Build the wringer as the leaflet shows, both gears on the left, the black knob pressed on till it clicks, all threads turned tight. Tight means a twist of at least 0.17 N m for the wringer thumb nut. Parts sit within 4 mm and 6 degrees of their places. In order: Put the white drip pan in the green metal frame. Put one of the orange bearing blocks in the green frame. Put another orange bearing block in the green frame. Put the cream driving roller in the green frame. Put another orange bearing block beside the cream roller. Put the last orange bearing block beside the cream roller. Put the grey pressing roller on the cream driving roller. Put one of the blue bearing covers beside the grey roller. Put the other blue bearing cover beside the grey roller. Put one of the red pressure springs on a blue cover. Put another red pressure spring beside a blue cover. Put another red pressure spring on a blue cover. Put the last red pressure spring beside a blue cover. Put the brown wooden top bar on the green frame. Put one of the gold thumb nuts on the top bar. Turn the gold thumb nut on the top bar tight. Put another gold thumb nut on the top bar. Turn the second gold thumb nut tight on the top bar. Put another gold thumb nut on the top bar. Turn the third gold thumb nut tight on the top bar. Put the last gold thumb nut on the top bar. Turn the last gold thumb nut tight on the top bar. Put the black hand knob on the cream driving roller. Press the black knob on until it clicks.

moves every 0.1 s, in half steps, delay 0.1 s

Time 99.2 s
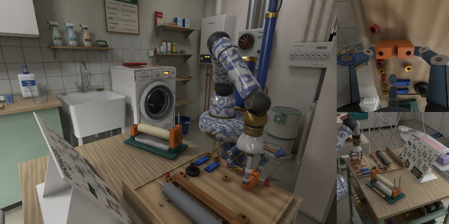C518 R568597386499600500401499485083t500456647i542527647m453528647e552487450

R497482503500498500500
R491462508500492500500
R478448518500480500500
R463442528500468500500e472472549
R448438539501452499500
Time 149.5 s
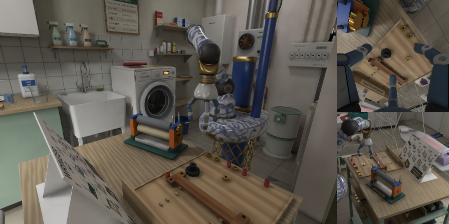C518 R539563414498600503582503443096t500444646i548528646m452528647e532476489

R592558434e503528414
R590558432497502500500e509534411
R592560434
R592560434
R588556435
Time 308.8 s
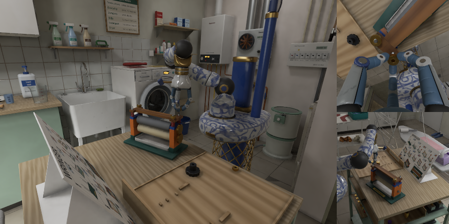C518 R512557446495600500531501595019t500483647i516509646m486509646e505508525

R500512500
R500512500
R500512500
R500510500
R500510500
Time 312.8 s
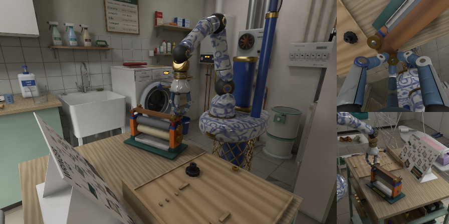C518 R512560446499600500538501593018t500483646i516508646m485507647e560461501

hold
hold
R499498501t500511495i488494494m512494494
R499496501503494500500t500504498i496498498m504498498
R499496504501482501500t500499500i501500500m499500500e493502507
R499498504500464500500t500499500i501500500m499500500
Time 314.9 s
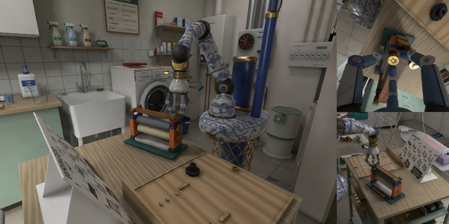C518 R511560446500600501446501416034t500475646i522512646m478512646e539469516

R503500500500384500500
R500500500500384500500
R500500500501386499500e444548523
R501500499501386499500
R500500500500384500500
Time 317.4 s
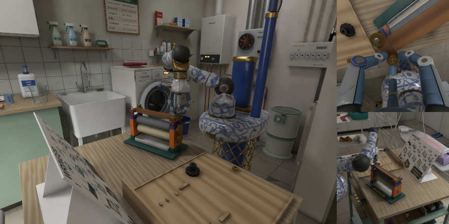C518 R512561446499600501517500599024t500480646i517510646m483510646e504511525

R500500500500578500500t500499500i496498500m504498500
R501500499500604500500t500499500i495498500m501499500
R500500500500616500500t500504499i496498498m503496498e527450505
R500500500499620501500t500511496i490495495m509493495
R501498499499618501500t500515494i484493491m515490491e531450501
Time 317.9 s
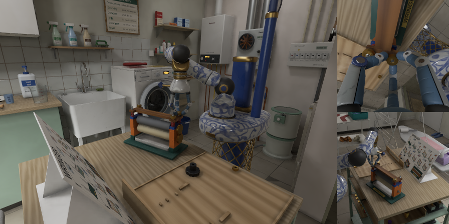C518 R512561446499600501589501546020t500482647i516507647m485510646e510500526

R501498499500618500500t500513494i483493491m515489491
R500498497500618500500
R499498499500620500500e540446492
R499498499499620501500i483494491
R499498499499620501500
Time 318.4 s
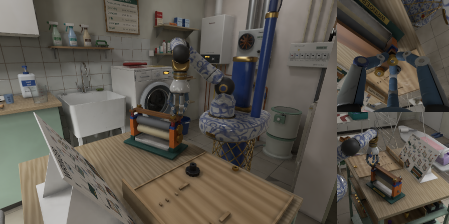C518 R512561446499600502581502441018t500483646i515507646m486510646e520486525

R499498499500618500500e548450484
R497498500500618500500
R497498500500618500500e551454478
R497498500499620501500
R497498500499618501500i483495491m513488491e554460473
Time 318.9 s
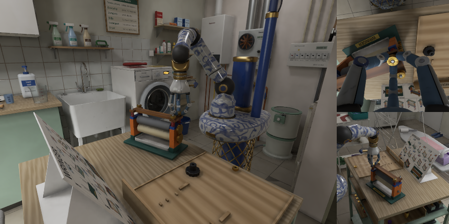C518 R511561446499600501484501401018t500483646i516507646m486509646e534472519

R499498501500618500500
R499498501500618500500
R497498503500618500500e552472467
R497498503500618500500
R499498504500618500500i483496491e542484474
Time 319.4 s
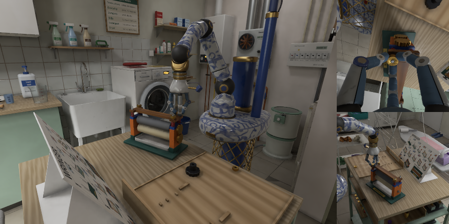C518 R511561446500600501405500470018t500482646i515507646m486509646e548464510

R500498503500618503500
R500498503500618500500
R500498503500618500500e523492483
R501498504500620500500
R501498504500620500500
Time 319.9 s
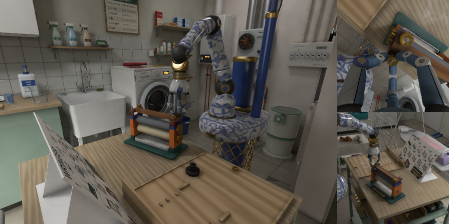C518 R511561446499600500431499572018t500482646i514507646m485508646e556462504

R503498503500618500500
R503496503500618500500e511496492
R503496503500614500500
R503498500500592500500
R503498500503564500500
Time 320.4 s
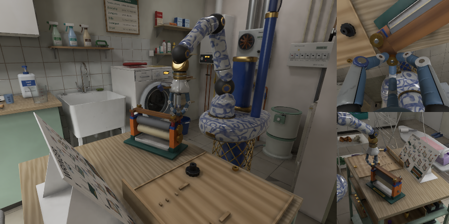C518 R511561446499600500525501597018t500482646i514508646m485508646e559461501

R503496500501534499500
R503496500500512500500
hold
hold
R503498500500496500500t500509496i488497495m512491494
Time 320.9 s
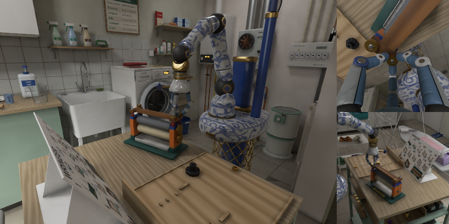C518 R511561446499600500540500592018t500482646i514508646m485508646e559461501

R503496500500492500500t500503499i496499498m504497498
R503496500501482499500t500499500i501500500m499500500
R501498501501468499500t500499500i501500500m499501500
R501498501500434500500t500498499i501501499m499501499
R501500501500400500500t500498499i502501499m498501499e491502511
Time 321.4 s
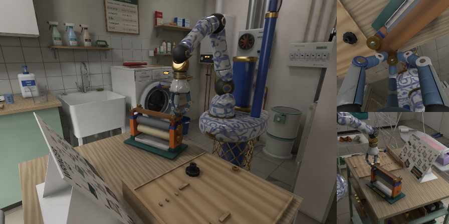C518 R512560446499600500503500600023t500480646i516509646m483509646e559461501

R500500500500384500500t500495500i505503500m496503500
R497500500500384500500i506503500
R500500500501384499500m497502501
R499500501501384499500e478506515
R499500501500384500500m499501500
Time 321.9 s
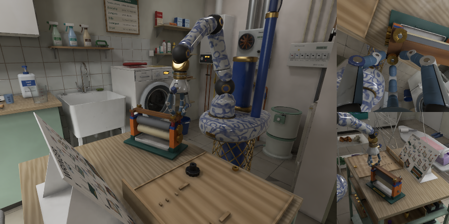C518 R511560446499600501419499559034t500475647i522513646m479512647e555462504

R499500501500384500500i500500501e474508522
R501500499501382499500
R499500499501384499500
R499500499500384500500e461518529
R500500500500384500500
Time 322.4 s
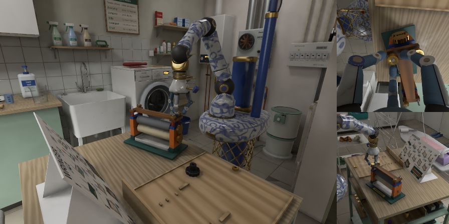C518 R511561446499600501410500456035t500475647i522513647m478513646e547465511

R500500500501384499500
R501500499501384499500e444532534
R500500497501384499500
R500500500500384500500
R501500499500384500500e444544529
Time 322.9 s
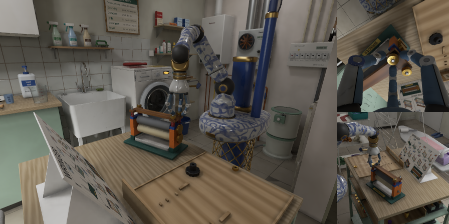C518 R511561446499600501497501400035t500475647i522513647m478513646e533473519

R501500499501384499500
R500500500501384499500
R501500501501384499500
R503500500500384500500e450554515
R500500500500384500500
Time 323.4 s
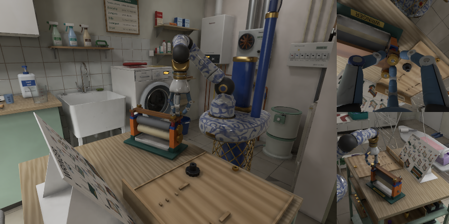C518 R512561446499600501587502450035t500475647i522513647m478513646e519487525

R500502500500384500500
R501500501500384500500
R501500501500384500500e463554499
R501500501503384500500
R500500500503384500500
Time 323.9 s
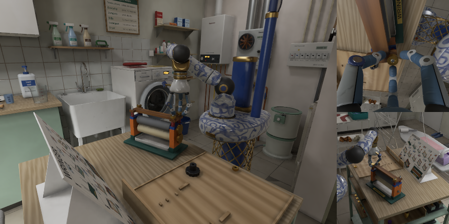C518 R512561446499600501585501553035t500475647i522513647m478513646e509501526

R500500500500384500500e470554495
R500500500499384499500
R499500501500392500500
R501500501501430501500
hold
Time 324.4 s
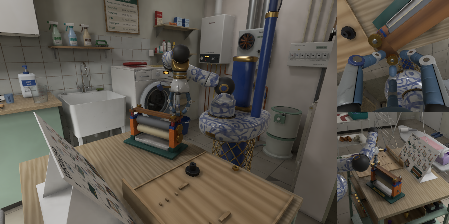C518 R512561446498600501507500600035t500475647i522513647m478513646e503512525

hold
hold
Rt500505500i495497500m504498500
R500500500500502497500
R500500500500506497500t500506500i495497500m504498500
R499500499500514500500t500505500i495497500m504497500e500500500
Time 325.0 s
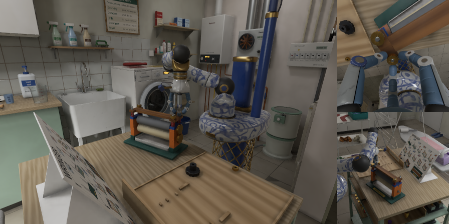C518 R512561446499600501508499600026t500480647i518510647m482511647e503512525

R500500500500528500500t500506500i495497500m504497500
R500500500500548500500t500500499i495497499m504497500
R500498500500578500500t500499499i499500499m504497500e514470506
R500500500500604500500t500506498i494497497m504498498
R500500500501616501500t500512496i488494494m509495495
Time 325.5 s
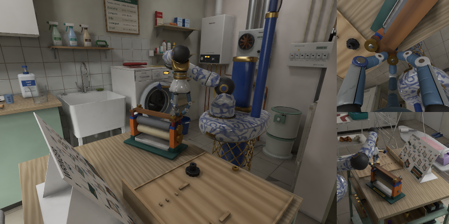C518 R512561446499600501561500580021t500480647i516508647m485509647e506506526

R500500500501618501500t500516494i482491491m515491491e530448505
R501500499500620500500t500516493i481491490m516489490
R501498499499618501500
R501498499500618500500t500514493i481492490e538446497
R501498499500620500500
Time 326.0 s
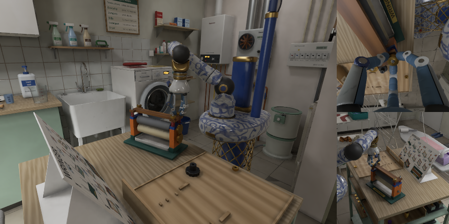C518 R511561446499600502598501482018t500483647i515507647m486509646e516491526

R499498499500620500500e541450491
R499498499500618500500
R499498499500618500500
R499498499500618500500i481493490m514487490e551450481
R499498499499620501500
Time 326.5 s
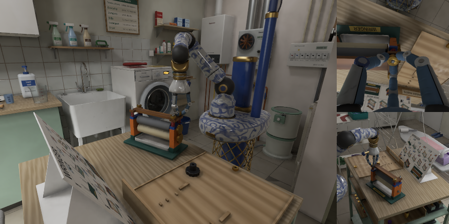C518 R511561446500600502528502404018t500483647i515507647m486509646e528477522

R499498499500618503500e554456473
R497498500501618501500
R497498500500618500500
R497498500500620500500e553468469
R499498501500618500500
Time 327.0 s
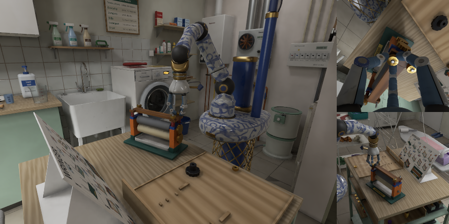C518 R511561446500600501427501432018t500483647i515507647m485509646e543467513

R497498503499618501500i481494490e547478471
R497498503500618503500
R497498503500620500500
R500498503500620500500e529490478
R500498503500618500500
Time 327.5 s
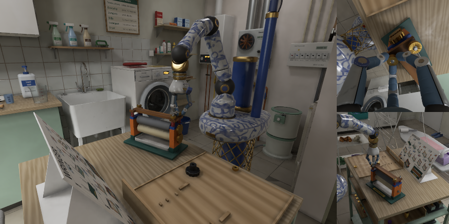C518 R511561446500600500406500535018t500483647i514507647m485508646e553463506

R500498503500618500500
R500498503501618501500
R503498503501618499500
R503498503501618499500e510498493
R503498503500614500500
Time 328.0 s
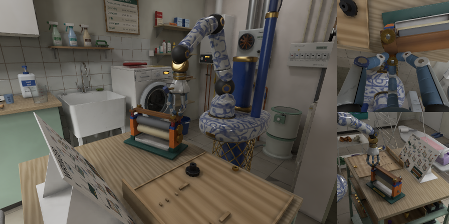C518 R511561446500600500490500599018t500483647i514508647m484508646e558461502

R501498501501592501500
R503498500501564499500i483494491
R503498500501534499500
hold
hold
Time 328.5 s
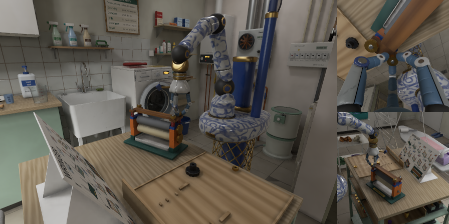C518 R511561446499600500540500592018t500483647i514508647m484508646e559461501

hold
R503496500500496500500t500507497i491496496m509494495
R503496500500494500500t500499500i499500500m501500500
R503496500500482500500i501500500m499500500
R501496501500466500500t500499500i501501500m499501500
R501498501500434500500t500499499i501501499m498501499
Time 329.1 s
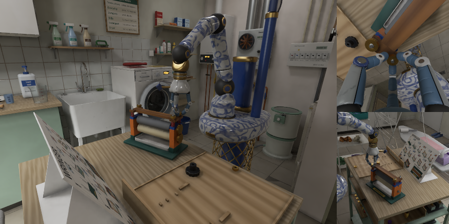C518 R511560446499600500531500595022t500480647i516509648m483509647e560461501

R501500501500402500500t500498499i502501499m498502499e487502510
R499500501501386499500t500494499i507504499m495504500
R496500501500384500500t500495500i507504499
R499500499499384499500i505503500
R500500500500384500500i502501500m499501500e481506515
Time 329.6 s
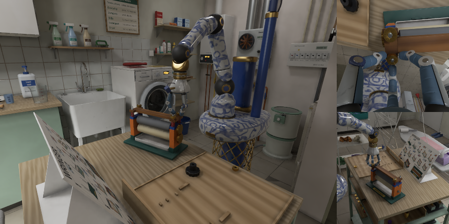C518 R511560446499600500442499582034t500475646i522513646m479512646e556462503

R499500501500384500500i500499500
R499500501500384500500i499499500
R500498500500384500500e468510522
R499500499501384499500
R499500499501384499500
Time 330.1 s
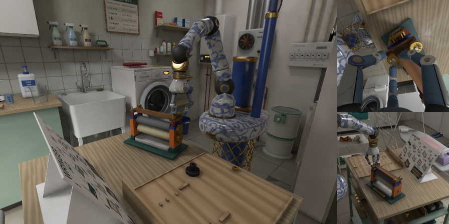C518 R511560446499600501401499487035t500475647i522513646m478513646e549464509

R501500499500384500500e457522530
R501500499499384499500
R500500500499384499500
R500500500500386500500
R501500499500386500500e443540530
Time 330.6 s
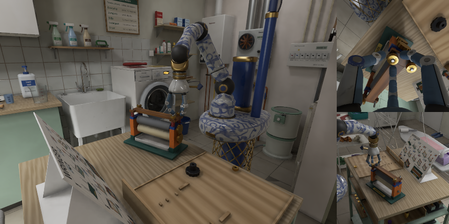C518 R511561446500600501465501406035t500475647i522512646m478513646e537471518

R501500499500384500500
R500502500500382500500
R503500500500384500500e447550520
R501500499500386500500
R500500500500384500500
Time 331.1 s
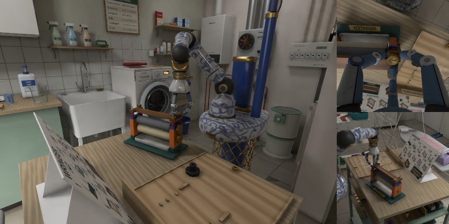C518 R512561446500600501566501425035t500475647i522512646m478513646e522484524

R501500501501382501500e453554509
R501500501501384501500
R500500500500384500500
R500500500500384500500
R501500501500384500500e465556498
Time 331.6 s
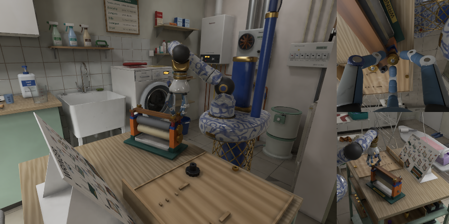C518 R511561446499600501597501524035t500475647i522512646m478513646e511498527

R501500501501384499500
R500500500500384500500
R500500500500386500500e473552492
R501500501500392500500
R500502500500432500500
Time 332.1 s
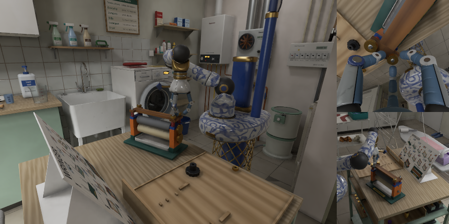C518 R512561446499600501526500597035t500475647i522512646m478513646e504512525

R500500500500474500500
hold
hold
R500500500500502500500t500503500i498499500m502499500
R500500500501504501500t500505500i496498500m504498500
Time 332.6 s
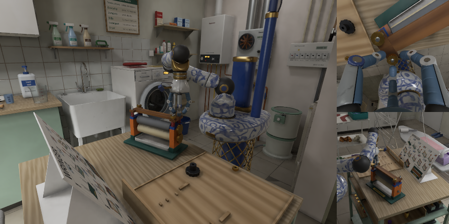C518 R512561446499600500505500600034t500475647i522512646m478513646e503513525

R500500500501508501500
R501500499500514500500t500505500i496498500m504498500
R500500500500528500500t500505500i496498500m504498500
R500498500500546500500t500505500i496498500m504498500
R500498500500578500500t500499500i496498500m504497500e514470506
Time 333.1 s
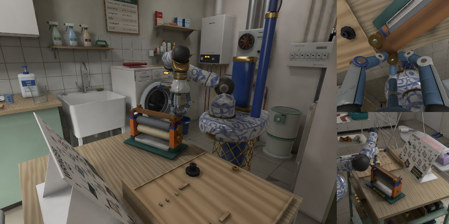C518 R512561446499600501527499596022t500481647i517510647m484510647e504510525

R500500500500604500500t500499499i501500500m504497500
R500500500499616501500t500504499i497498499m502498499
R500500500499618501500t500511496i491496495m508495495e530450505
R500500500500618500500t500515494i484492492m513491492
R500500500500620500500t500515493i482491491m515490491
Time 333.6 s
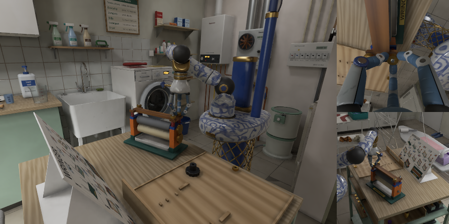C518 R512561446499600501597501526019t500483647i516509646m486510646e512497526

R500498500500620500500i483491491m514489491e538448497
R500498500500618500500
R499498499500618500500i485491492
R499498499499618501500e546448487
R500498500499618501500
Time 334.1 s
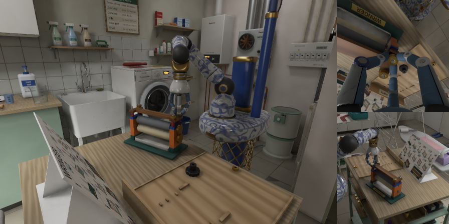C518 R511561446499600502566502425018t500483647i515509646m487510646e523482524

R499498501500618500500
R500498500500618500500e551456476
R499498501500620500500i484491491m513488491
R499498501500618500500
R499498501499618501500e556464469
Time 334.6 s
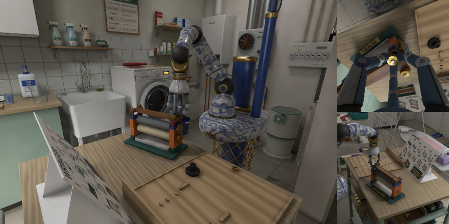C518 R511561446500600502463502407018t500483647i515509646m487510646e538470516

R499498501499618501500
R499498501500618500500
R499498501500618500500e544480468
R499498501500618500500
R500498503500618500500m513487491e534486475
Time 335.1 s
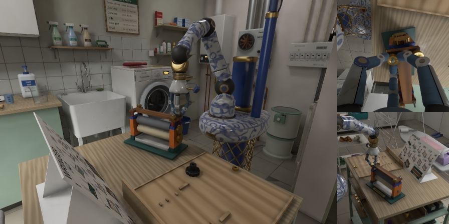C518 R511561446500600500400500491018t500483647i515509646m487509646e550464508

R501498501501618501500
R501498501501618501500
R501498501500618500500e520494486
R501498501500618500500
R501498501500618500500
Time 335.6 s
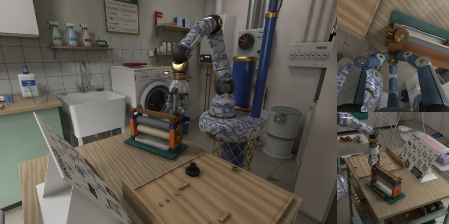C518 R511561446500600500448500585018t500483647i515509646m486509646e556462503

R501498501501618501500
R500498500501612501500e509498495
R500498500500584500500
R500496500500550500500
R500498500500522500500
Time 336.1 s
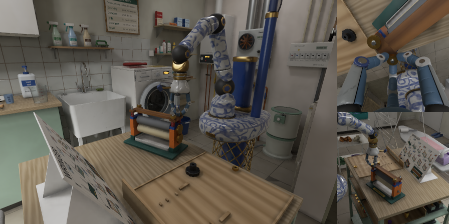C518 R511561446499600500529500596018t500483647i514509646m486509646e559461501

R500498500i486490492m513487491
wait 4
R500496500
hold
hold
R500496500500498500500t500511496i489492494m510490494
R500496500500494500500t500504498i496497498m504497498
R500496500500484500500t500499500i501500500m499500500
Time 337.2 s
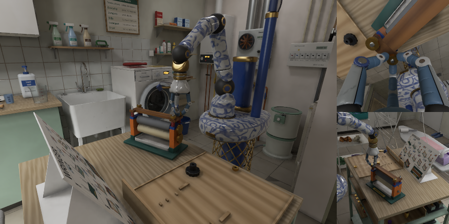C518 R511561446499600500530500595019t500482647i515509646m485508646e559461501

R500496500500468500500i501501500m499501500
R500498500500434500500t500498500i502501500m499501500
R500500500500402500500t500498499m499501499
R499500501500386500500t500495499i505502499m496503499e487504512
R499500501500384500500t500495500i505502500m495503500
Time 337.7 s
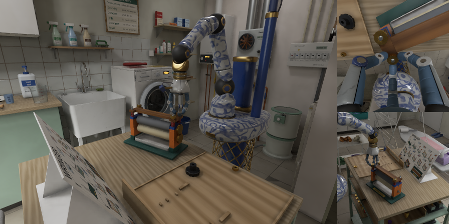C518 R511561446499600500474500596025t500479647i517510647m483510647e558461502

R499500501500384500500t500496500i504502500
R500500500500384500500e481504515
R500500500500384500500
R499500501500386500500e473508521
R499500499500384500500
